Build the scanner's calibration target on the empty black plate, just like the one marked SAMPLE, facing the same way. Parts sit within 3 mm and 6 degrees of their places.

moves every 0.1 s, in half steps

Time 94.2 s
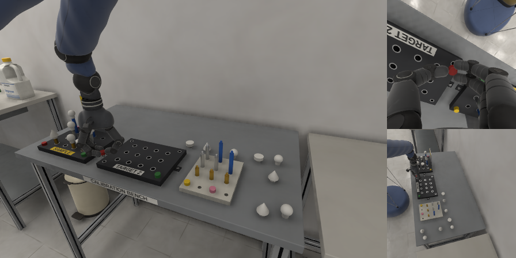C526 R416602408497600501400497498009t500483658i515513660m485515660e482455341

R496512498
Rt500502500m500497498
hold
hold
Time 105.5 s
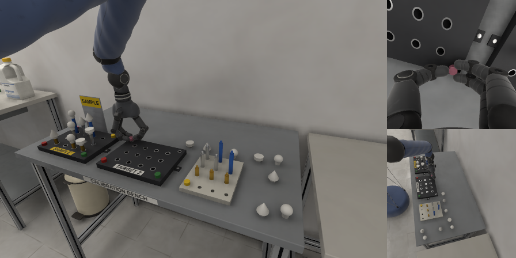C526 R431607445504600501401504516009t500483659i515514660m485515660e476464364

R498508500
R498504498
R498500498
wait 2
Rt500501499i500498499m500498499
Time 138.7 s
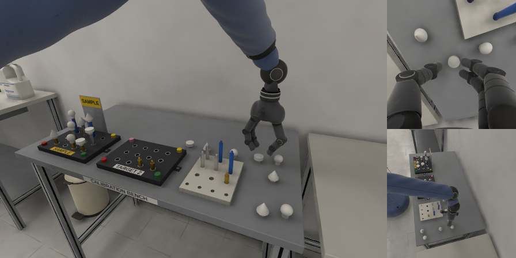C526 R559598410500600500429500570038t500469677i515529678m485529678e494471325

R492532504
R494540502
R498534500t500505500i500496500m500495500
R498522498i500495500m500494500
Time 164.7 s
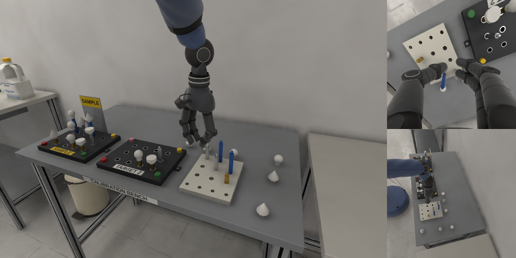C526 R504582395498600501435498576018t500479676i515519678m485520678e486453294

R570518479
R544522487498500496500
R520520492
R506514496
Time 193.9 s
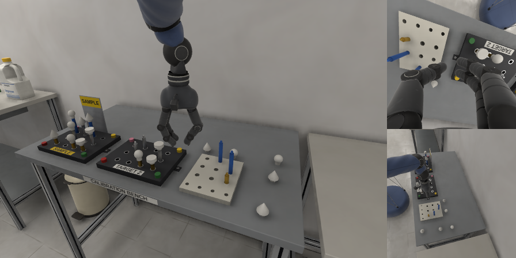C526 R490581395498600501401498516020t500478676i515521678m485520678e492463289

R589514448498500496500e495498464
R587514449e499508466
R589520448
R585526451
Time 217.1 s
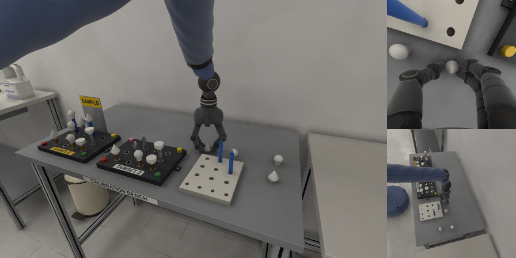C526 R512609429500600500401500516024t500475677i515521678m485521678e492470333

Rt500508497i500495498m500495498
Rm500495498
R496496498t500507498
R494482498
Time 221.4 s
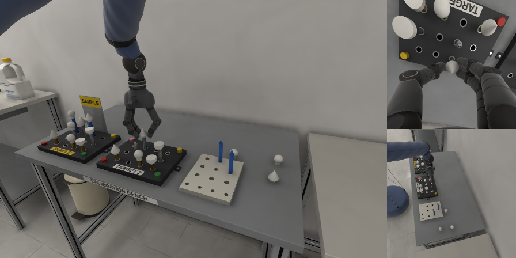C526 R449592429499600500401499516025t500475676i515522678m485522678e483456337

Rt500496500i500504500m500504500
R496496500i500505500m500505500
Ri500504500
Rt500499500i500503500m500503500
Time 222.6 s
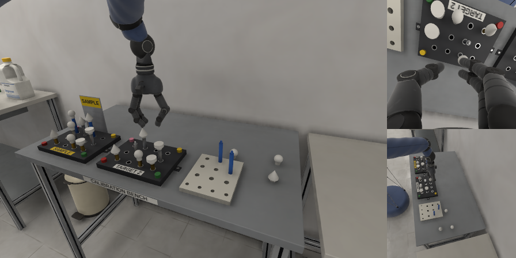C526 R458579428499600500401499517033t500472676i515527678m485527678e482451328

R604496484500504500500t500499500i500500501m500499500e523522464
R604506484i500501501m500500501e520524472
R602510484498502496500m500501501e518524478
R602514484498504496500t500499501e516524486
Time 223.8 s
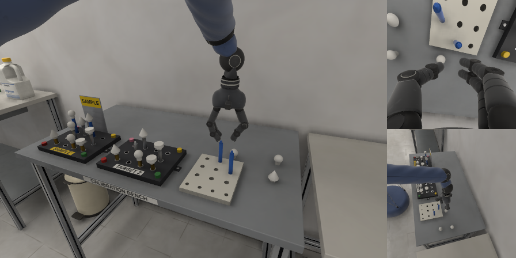C526 R529590417499600500403499524033t500471677i515527679m485527678e491464320

R558532489
R532526493502502496500e514530508
R512516498e512524504
R502510498e508518508
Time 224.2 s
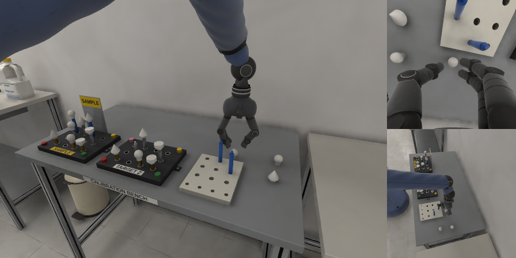C526 R537596416500600500403500525033t500471677i515527679m485527678e494468321

R498502500
hold
hold
hold
R496514502
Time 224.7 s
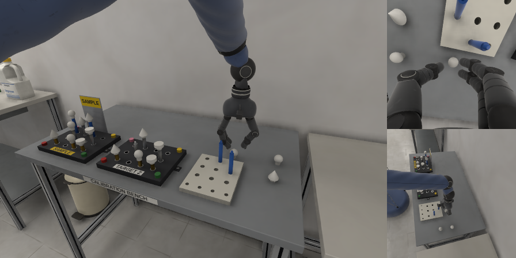C526 R537596416500600500403500525033t500471677i515527679m485527678e494469321

R494532504
R496536502
R496532500500500500500t500505500i500495500m500496500
R496520498t500506500i500494500m500495500
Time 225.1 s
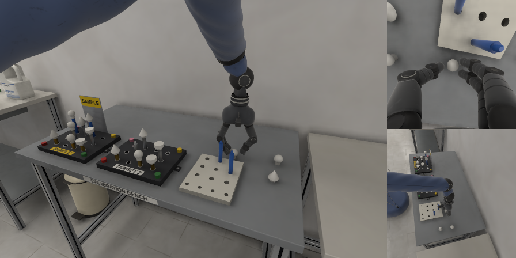C526 R536604417500600500403500525031t500472677i515526679m485526678e495472323

R496508498t500506500i500494500m500495500
R496502498t500506500i500494500m500495500
Rt500506500i500494500m500495500
Rt500502499i500498499m500499500
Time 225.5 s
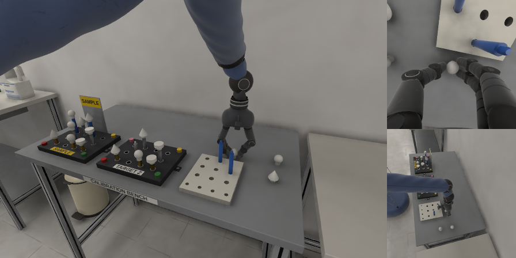C526 R536606417500600500403500525020t500478677i515521679m485521678e495473323

Rt500504498i500497498m500498499
Rt500507497i500494497m500496498
Rt500509497i500493498m500494498
hold
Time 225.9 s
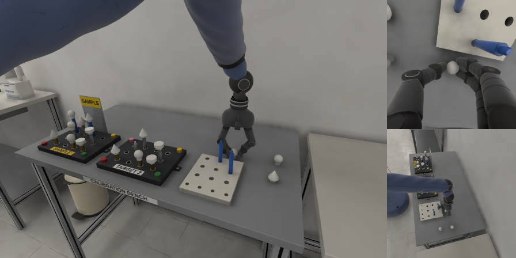C526 R536606417500600500403500525019t500479677i515520678m485521678e495473323

hold
R494478500
R486460500
R458446499500498500500
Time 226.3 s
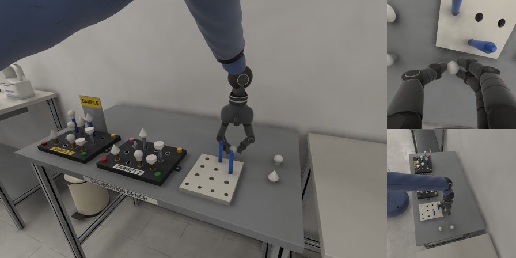C526 R534601417500600500403500525019t500479677i515520678m485521678e495471322

R430442499
R410448500500498500500
R398456500
R394464500498496502500e494486488
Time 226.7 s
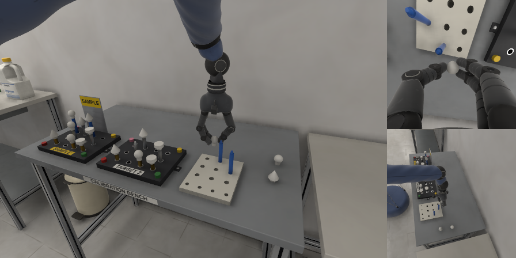C526 R514591417501600501403501523019t500479677i515520678m485521678e492464316

R392468500
R390472500500496502500
R390472500
R390474498498498504500
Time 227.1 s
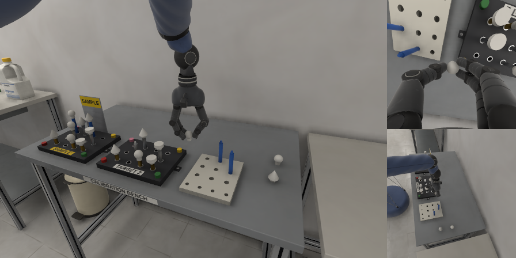C526 R491585417501600501402501521019t500479677i515520678m485521678e490460314

R390472500498498504500
R388474500500496502500e492486510
R388474500500496502500e492488512
R390478498
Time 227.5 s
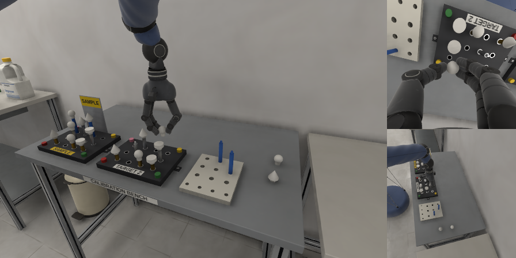C526 R467581417500600501402500518019t500479677i515520678m485521678e487455316

R390482500500498504500
R396490500500496504500
R406500500
R434514499
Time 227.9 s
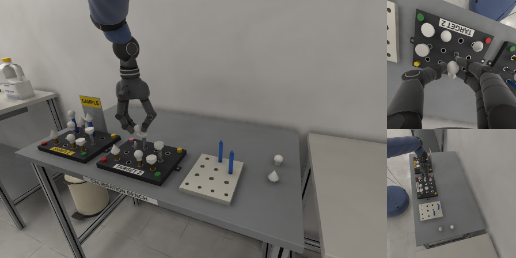C526 R447580417500600501401500517019t500479677i515520678m485521678e483450322

R464522499
R486520500e512520510
R496510500e510518504
R496504498e508512500
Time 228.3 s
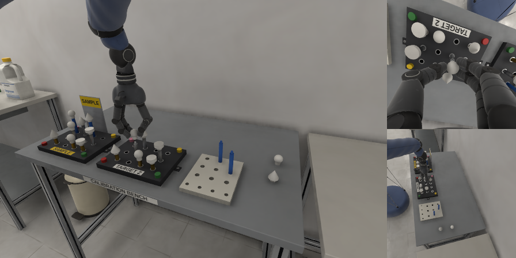C526 R444584417499600500401499517019t500479677i515520678m485521678e484452325

Re504508500
R496496500
R498496500
hold
hold
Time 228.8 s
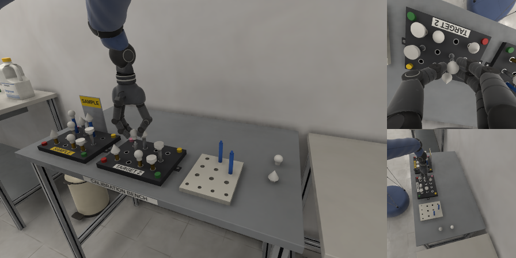C526 R444584417499600501401499517019t500479677i515520678m485521678e484452325

R498498498
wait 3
R498502498
R498506496
R496508496
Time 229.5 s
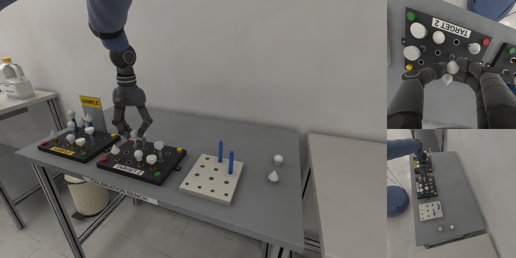C526 R444585417499600500401499517019t500479677i515520678m485521678e484452325

R496506498
R498504500
R498504500
R496506500
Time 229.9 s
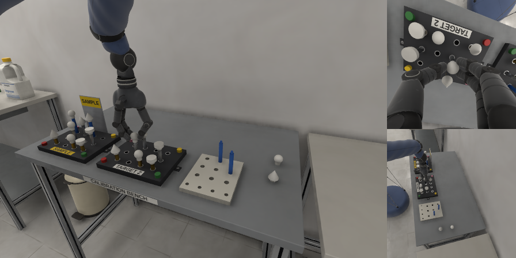C526 R444587417499600500401499517019t500479677i515520678m485521678e484453326

R496506498
R498504498
R498504498
hold
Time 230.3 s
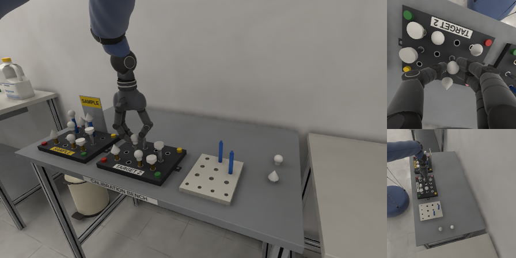C526 R444589417499600500401499517019t500479677i515520678m485521678e485454327

R496500500
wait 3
Rt500504499i500497499m500497499
Rt500499500i500499500m500499500
Rt500498500i500502500m500502500
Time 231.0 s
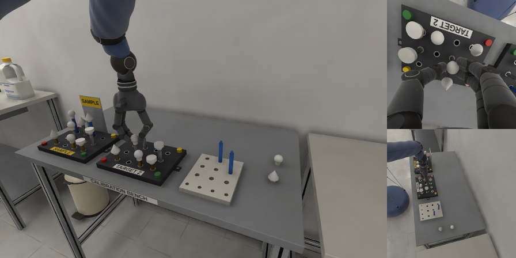C526 R444589417499600500401499517020t500478677i515520679m485521678e485454327

Rt500497500i500503500m500503500
Rt500497500i500504500m500504500
Rt500495500i500506500m500506500
Rm500503500
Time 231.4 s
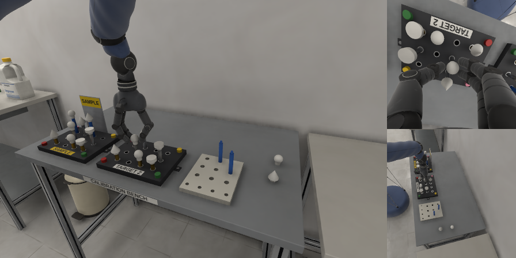C526 R444589417499600500401499517030t500473677i515525679m485526678e485454327

hold
hold
hold
R498488498
R498470498
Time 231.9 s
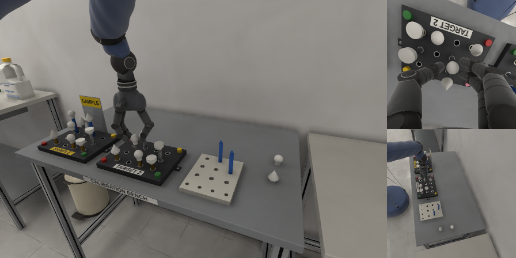C526 R444589417499600500401499517033t500472677i515527679m485527678e485454326

R508452496t500506500i500494500m500495500
R530440489e501490454
R556444479500500498500t500506500i500494500m500495500e509500440
R581462471t500502499i500497499m500498499e515512434
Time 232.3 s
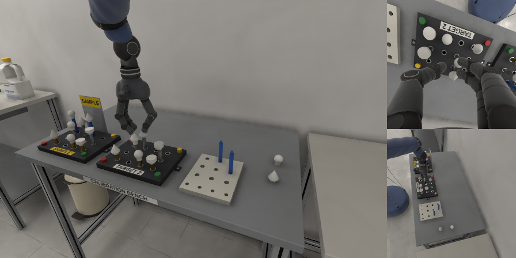C526 R451577414499600501401499517022t500478677i515522679m485522678e485451316

R595478466t500505498i500495498m500496499e517520436
R599488464t500501500i500498500m500498500e517524442
R599492466e517526446
R599494466e515526452
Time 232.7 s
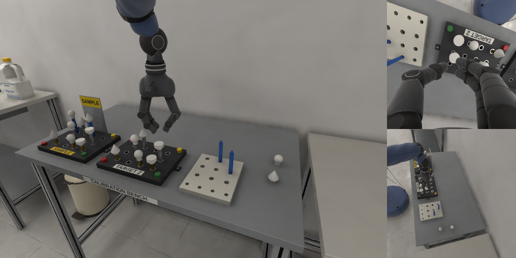C526 R473575407498600501401498517017t500480676i515519678m485520678e488456302

R601496464e513526456
R601498464498500496500e509518464
R599498464e494492476
R599496466e492488480
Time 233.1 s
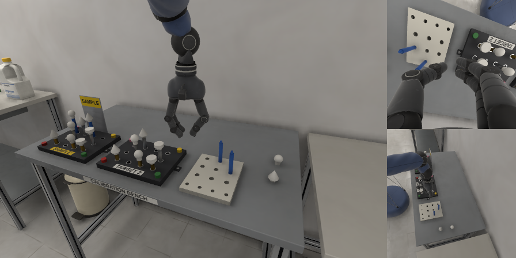C526 R495575399498600501401498517018t500479677i515519678m485520678e489459293

R599498464e500504480
R601504462
R599510464
R589514470
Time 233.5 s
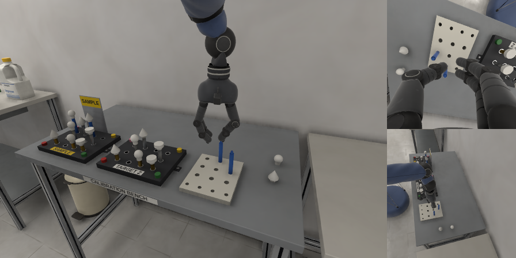C526 R517576391498600501401498517018t500479677i515519678m485520678e490460288

R568520475
R542522483
R520518490
R506510496
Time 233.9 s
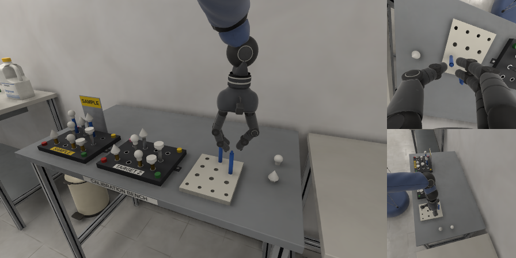C526 R528581387499600500401499517018t500479677i515519678m485520678e491463288

R500504498
hold
hold
hold
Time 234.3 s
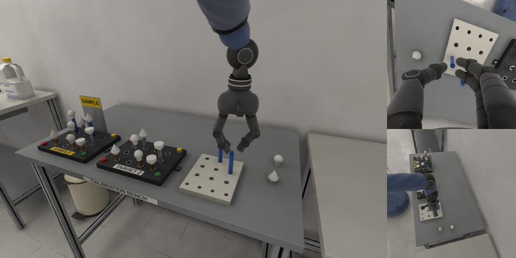C526 R529582387500600500401500517018t500479677i515519678m485520678e492464288

R496514500
R494532500
R496536500
R496530498t500504500i500495500m500496500
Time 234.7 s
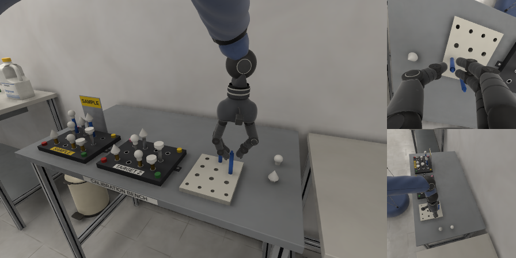C526 R529588387499600500401500517018t500479677i515519678m485520678e493466289

R496520498t500505500i500494500
R496510498t500505500i500494500m500495500
Rt500505500i500494500m500495500
R496498500t500505500i500494500m500495500
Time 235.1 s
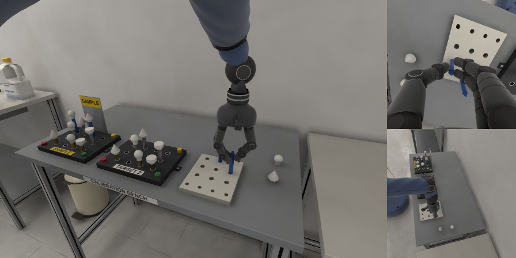C526 R528591387500600500401500517006t500485677i515512679m485515678e494468289

Rt500500499i500494500m500501500
Rt500503499i500498499m500497499
Rt500505498i500498498m500494498
R498496498t500508497i500497497m500492497
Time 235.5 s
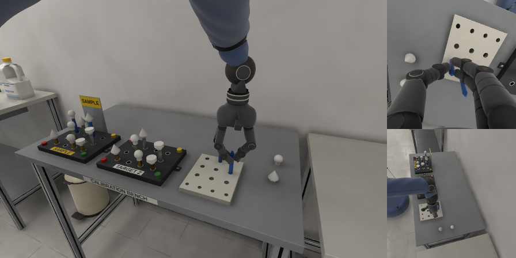C526 R528591387500600500401500517002t500487676i515507677m485515679e494468289

hold
Rt500507497i500497499m500491497
hold
Ri500499500
hold
R496494500
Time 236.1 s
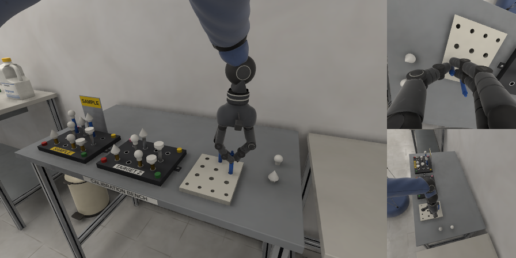C526 R528591387500600500401500517000t500487676i515504676m485515678e494468289

hold
hold
hold
R498480498
R494460500500498498500
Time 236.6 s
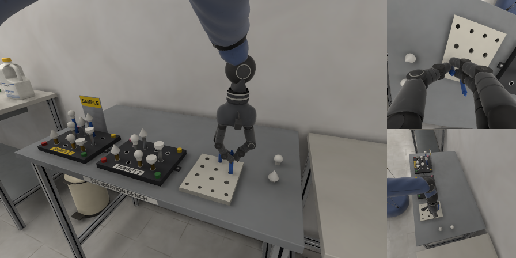C526 R528590387500600500401500517000t500487676i515504676m485515678e493467289

R476444512500492500500
R454440523500486502500
R429452535498480502500
R413468545498478502500e491478534
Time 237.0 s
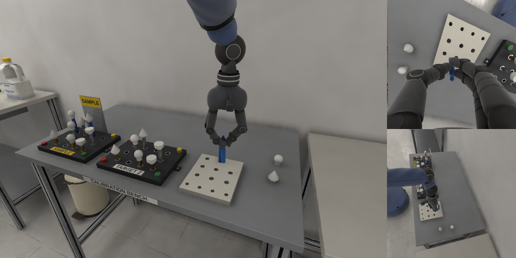C526 R519579392499600500400499506000t500488676i515504676m485515679e490460291

R407482548500476502500e493484536
R405490548502476504500e491482540
R403492546500478504500e491482544
R403494548500476504500e493486548
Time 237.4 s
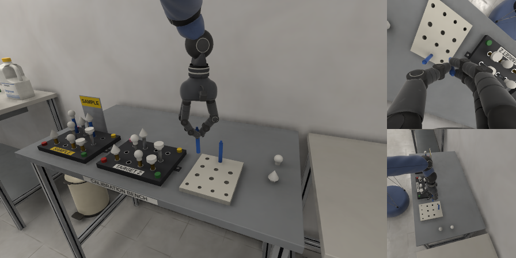C526 R499576403498600499401498489000t500488676i515504676m485515679e487454300

R403494548502476504500
R403498548502476504500
R403500548502476504500
R405504548502478504500
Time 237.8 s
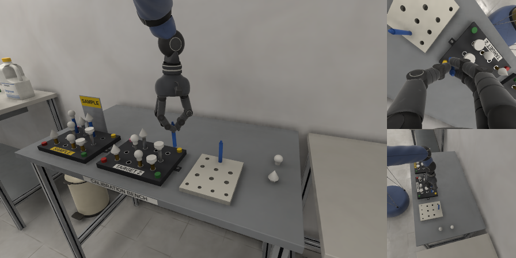C526 R478577414497600499404497471000t500488676i515504676m485515679e484449312

R413514545502480504500
R425522539502482504500t500505498m500490496
R452526523502486504500
R476524512502492502500
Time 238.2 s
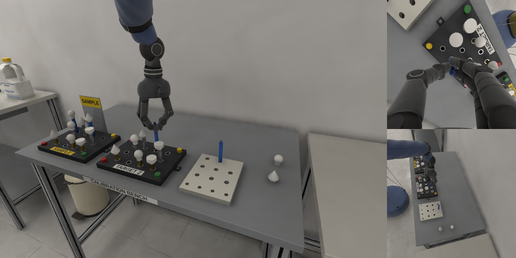C526 R463581422495600498409495458000t500488676i515504676m485515678e481448324

R490518502
R496510500
R498504498502500502500
hold
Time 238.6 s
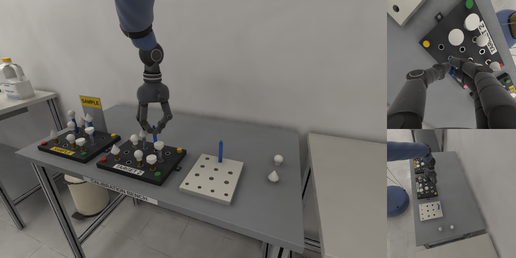C526 R462585423495600499410495457000t500488676i515504676m485515678e482449325

hold
R496496500
hold
R496502500e510514500
R496506498502500498500
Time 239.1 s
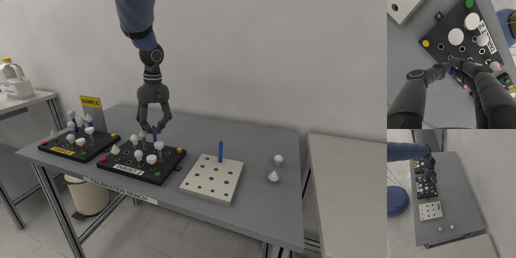C526 R462585423494600499410494457000t500488676i515504676m485515678e483450325

R496508498
R496504500502500500500
R498504500
R498504498
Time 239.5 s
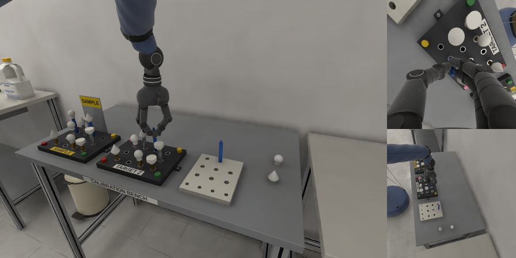C526 R462587423495600500410495457000t500488676i515504676m485515678e484452325

R496506498
R496506500
R498506500
R498506500
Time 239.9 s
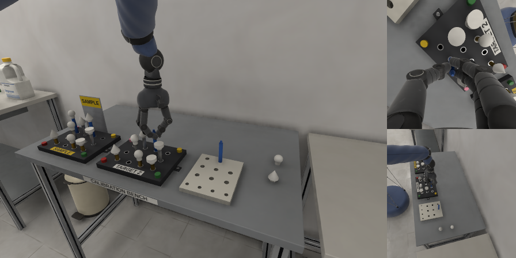C526 R462589423495600500410495457000t500488676i515504676m485515678e484452325

R498506498
R498506498
hold
hold
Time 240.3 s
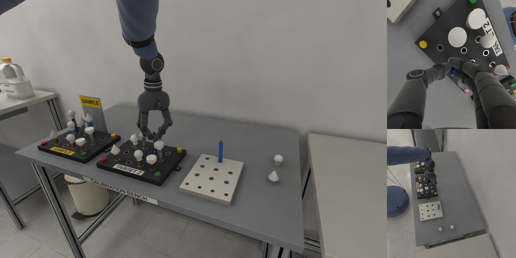C526 R462591423494600500410495457000t500488676i515504676m485515678e484453326

hold
Rt500503499m500493497
Rt500501500m500498499
Rt500499500i500501500m500501500
Rt500498500i500503500m500502500
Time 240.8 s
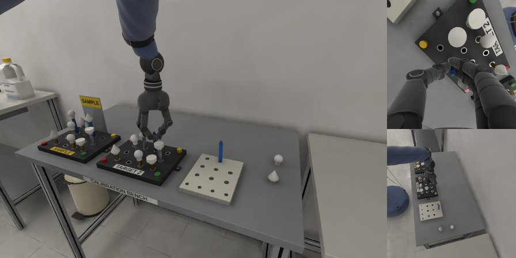C526 R462591423495600500410495457001t500487676i515504676m485516679e484453326

Rt500496500i500504500m500503500
Rt500495500i500508501m500505500
Rt500495500i500511502
Rt500496500i500510502m500501500
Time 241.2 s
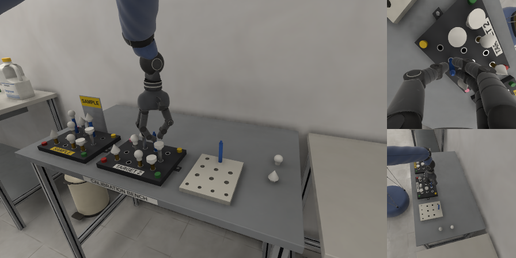C526 R462591423495600500410495457013t500481676i515512677m485521679e484453326

Ri500507501m500499499
hold
R496492500
R496476500
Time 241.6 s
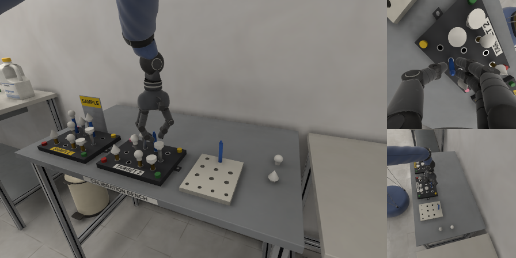C526 R462591423494600500410495457018t500479676i515519678m485520678e484453326

R502456498
R514436494500500498500
R532428487
R564444479
